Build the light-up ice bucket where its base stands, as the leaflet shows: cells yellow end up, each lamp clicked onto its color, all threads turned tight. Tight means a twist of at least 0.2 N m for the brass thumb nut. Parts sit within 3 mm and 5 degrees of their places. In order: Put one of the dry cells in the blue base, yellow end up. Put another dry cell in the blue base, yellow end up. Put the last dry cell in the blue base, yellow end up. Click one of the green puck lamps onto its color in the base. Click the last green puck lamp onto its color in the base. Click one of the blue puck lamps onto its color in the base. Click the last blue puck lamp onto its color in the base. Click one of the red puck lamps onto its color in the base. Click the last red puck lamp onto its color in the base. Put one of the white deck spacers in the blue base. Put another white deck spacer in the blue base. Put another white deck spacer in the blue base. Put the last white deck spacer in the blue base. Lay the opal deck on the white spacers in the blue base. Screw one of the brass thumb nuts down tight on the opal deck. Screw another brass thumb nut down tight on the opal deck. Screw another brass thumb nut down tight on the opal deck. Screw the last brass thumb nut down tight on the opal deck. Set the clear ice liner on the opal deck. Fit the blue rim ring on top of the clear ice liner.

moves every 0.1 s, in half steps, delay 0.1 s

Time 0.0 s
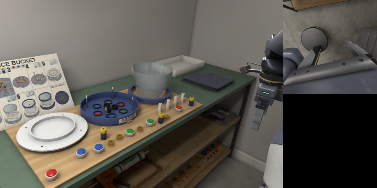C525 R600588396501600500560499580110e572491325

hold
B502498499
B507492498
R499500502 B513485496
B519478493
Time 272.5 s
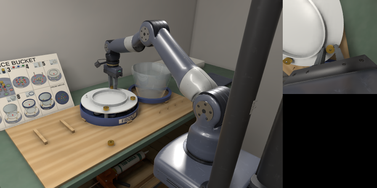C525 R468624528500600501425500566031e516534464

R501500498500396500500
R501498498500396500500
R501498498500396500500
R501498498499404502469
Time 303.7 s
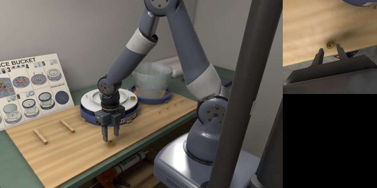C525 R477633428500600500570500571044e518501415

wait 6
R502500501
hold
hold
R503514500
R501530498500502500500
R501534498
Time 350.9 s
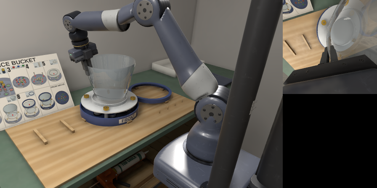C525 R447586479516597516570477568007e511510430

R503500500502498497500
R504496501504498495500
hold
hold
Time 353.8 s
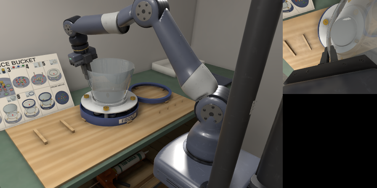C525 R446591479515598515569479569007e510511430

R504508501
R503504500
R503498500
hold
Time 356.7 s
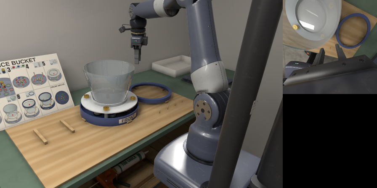C525 R503578508503600505513495599039e544496435

R584532545493474502500
R570552537496478502500
R546576523499486502500
R524594511500492500500
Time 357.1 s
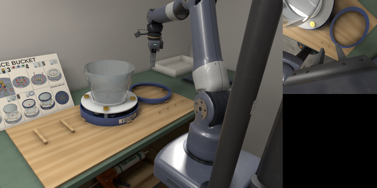C525 R523588519500600500492500600039e549500444

R509602505
R503602500
R501592498
R501576498
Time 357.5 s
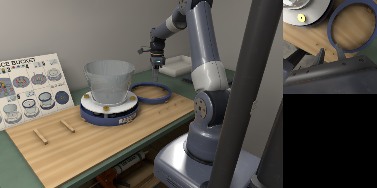C525 R525608520500600499490501599039e548504451

R501554498
R501532498
R501514498
hold
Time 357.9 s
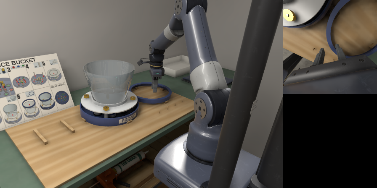C525 R525621520500600500490500599039e546509456

hold
hold
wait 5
R497500498
hold
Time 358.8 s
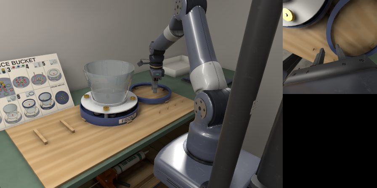C525 R525621519500600500490500599039e546509457

hold
hold
R501508498
R501522498
R501536498
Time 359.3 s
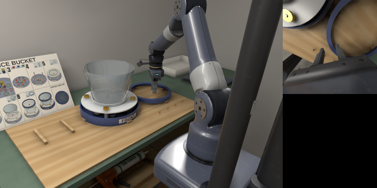C525 R524622519500600500490500599039e545509457

R501546498
R501546498
R501546498
R501534498
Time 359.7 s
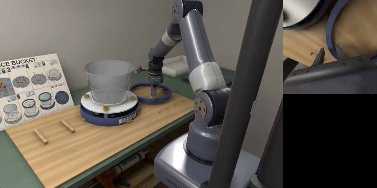C525 R524631519500600500489500599039e544513461

R501520498
hold
hold
R500498500501498498462
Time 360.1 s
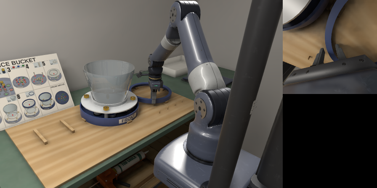C525 R524637519500600500489500599039e543516464

hold
R500498497500500500500
R501498498
hold
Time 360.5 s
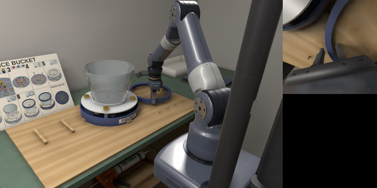C525 R524637519501600500489500599039e543516464

hold
hold
hold
hold
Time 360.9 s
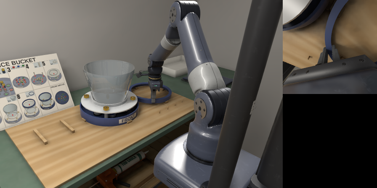C525 R524637519501600500489500599016e543516464

hold
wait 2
R501484498
R501464498
R500436500
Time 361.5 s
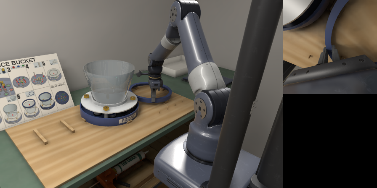C525 R524635519501600499489501599015e543516463

R500414500
R501402498
R501402498
R501404498
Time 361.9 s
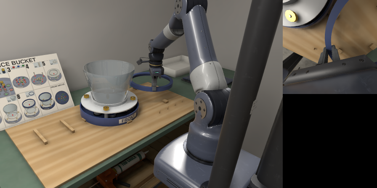C525 R524616519501600500489500599015e546508455

R500404500
R500400500
R501404498
R496406495
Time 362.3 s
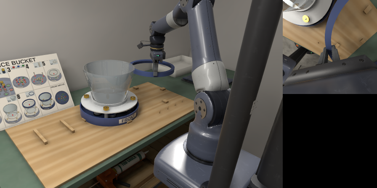C525 R524595519501600499489501599015e548501447

R487410487
R469420471
R454440454500500500500
R440464441
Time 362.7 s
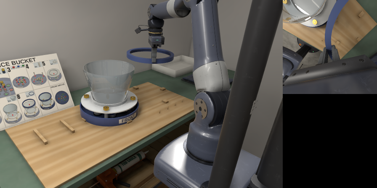C525 R519577515501600499489501599015e550497440

R433484436497500500500
R432494435
R432496435499500502500
R435494434499500502500
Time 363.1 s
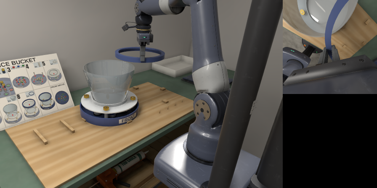C525 R504574501501600498490502599015e546495432

R433496433
R433496436499500502500
R433494436
R432496435497500500500
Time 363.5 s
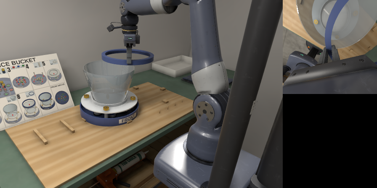C525 R487573485501600496490504599015e542493425

R433496436
R438500439
R446502448499498502500
R464508465
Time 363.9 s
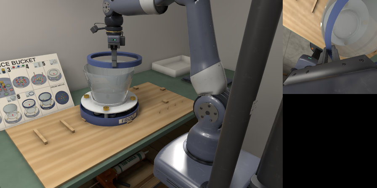C525 R474573473501600495490505599015e538494423

R483512482500500500500
R495508494
hold
hold
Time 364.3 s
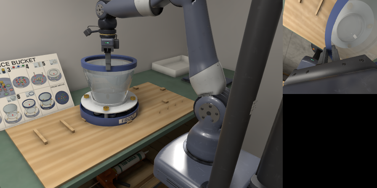C525 R470575469501600494489506599015e535495423

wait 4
R503498500
hold
R504498501
hold
hold
hold
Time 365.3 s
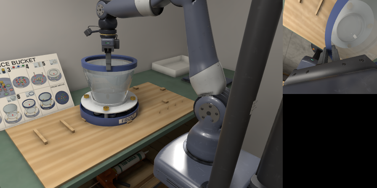C525 R470575469501600494489506599015e535495423

hold
R500500500
R500502500
R500506500
R503508500
R504506495
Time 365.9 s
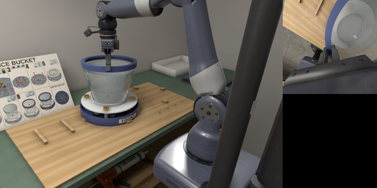C525 R470576469501600494489506599015e535495423

R503504492
R503502490
R502504494
R502508497502500501500
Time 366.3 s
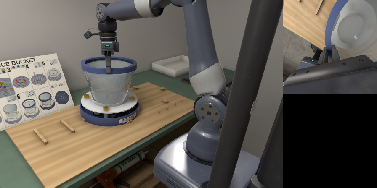C525 R470578468501600495489506599015e535495422

R504510498502500501500
R504510498501500498500
R504512498
R501512498502500497500
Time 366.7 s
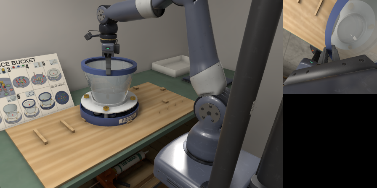C525 R470579468499600497489503599016e536494422

R500512500504500498500
R502512501
R500510503504500501500
R500508503
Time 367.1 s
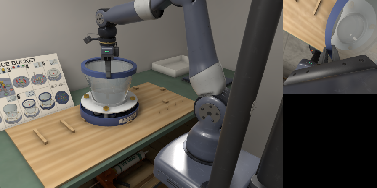C525 R470583468501600498489502599015e535495422

R502504501504500501500
hold
hold
R502500501500500503512
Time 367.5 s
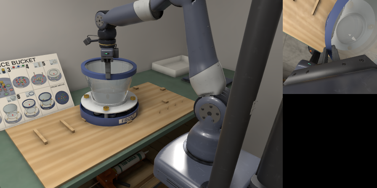C525 R470584468501600500489500599015e534495422

R502498501
hold
R501496498500500500500
R501484498
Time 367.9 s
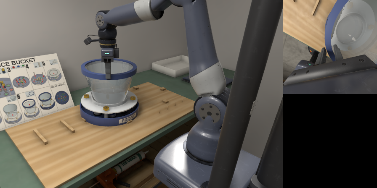C525 R470584468500600500489500599027e535495422

R500466500
R502438501
R503420500
R503416500
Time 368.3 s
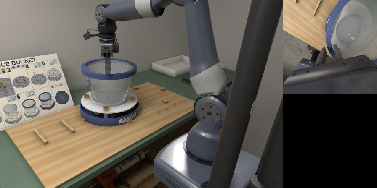C525 R469576468500600500489500599027e536494420

R500426500
R500446500
R503468500
R503486500
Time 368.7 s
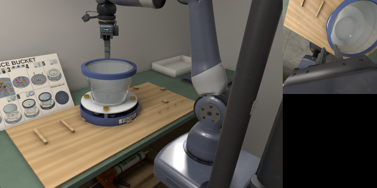C525 R469560468500600501489500599027e538493419

hold
hold
hold
hold
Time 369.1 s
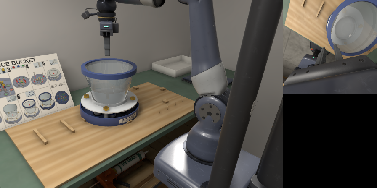C525 R469559468500600500489500599027e538493419

hold
hold
hold
hold
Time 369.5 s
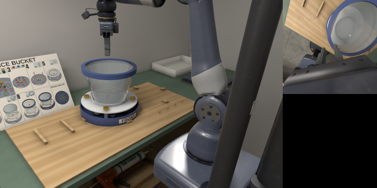C525 R469559468500600500489500599027e538493419

hold
hold
hold
hold
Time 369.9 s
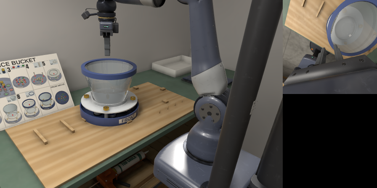C525 R469559468500600500489500599027e538493419

done
